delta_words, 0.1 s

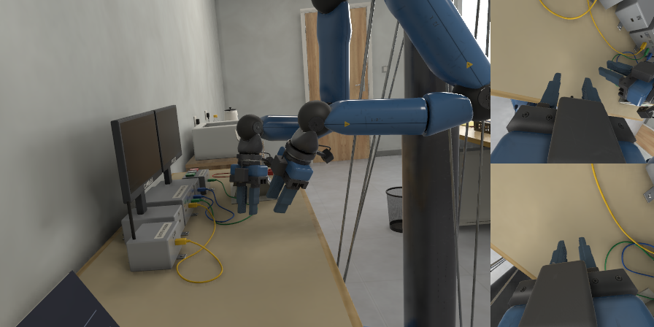R -24 337 1027, -12 98 -18, -83 -1 55, 27. L 50 277 892, -41 87 29, -24 -41 88, 44. Base. Camera 411, -2 20 98, 100 9 0

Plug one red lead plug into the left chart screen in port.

R right 40 down 2 away 34 tipaway 3 ccw 17 tipright 2 L right 21 down 2 away 60 tipaway 11 cw 8 tipleft 5 B500500500
